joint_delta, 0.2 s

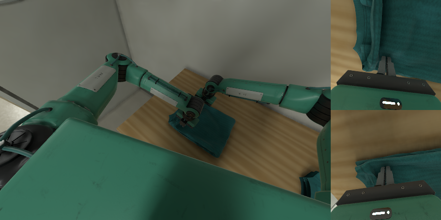R joints 84 24 -109 90 -96 62 -90, 599 -61 27, 4 11 -99, -37 -92 -11, 3. L joints 78 17 -106 112 70 -83 77, 426 11 29, 4 11 -99, -38 -92 -12, 4. Torso joints 655. Base. Head 18 57. Camera 123 21 633, 51 17 -84, 31 -95 0

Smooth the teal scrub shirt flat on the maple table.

R500499500498500500500503 L500502499501499501499503 B500500500
